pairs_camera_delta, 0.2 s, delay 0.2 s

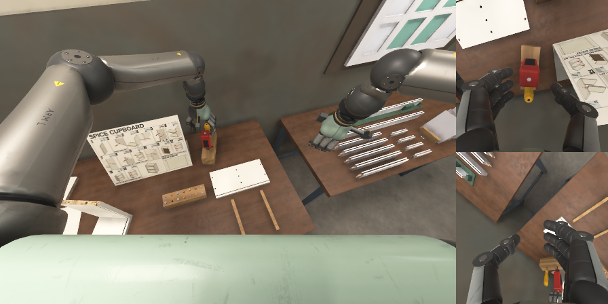R 342 -53 614, 8 30 95, -44 87 -24, 40, tips 0 -29 145, 23 28 147, 0 28 147, -23 28 147. L -118 -109 777, 0 54 84, -100 -2 2, 63, tips 0 41 145, 23 -39 147, 0 -39 146, -23 -39 146. Base. Head 0 57. Camera 857, 0 -54 -84

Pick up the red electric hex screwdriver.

R: position x=+1 y=+0 z=+0 grip=+1 thumb thumb_x=+0 thumb_y=-1 thumb_z=+0 index index_x=+0 index_y=+0 index_z=+0 middle middle_x=+0 middle_y=+0 middle_z=+0 ring ring_x=+0 ring_y=+1 ring_z=+0 | L: position x=+8 y=+7 z=+28 rotation rx=+0.4 ry=+0.4 rz=-0.2 grip=-1 thumb thumb_x=+0 thumb_y=+0 thumb_z=+0 index index_x=+0 index_y=+0 index_z=+0 middle middle_x=+0 middle_y=+0 middle_z=+0 ring ring_x=+0 ring_y=+0 ring_z=+0 | base forward=+0 left=+0 turn_left=+0.0
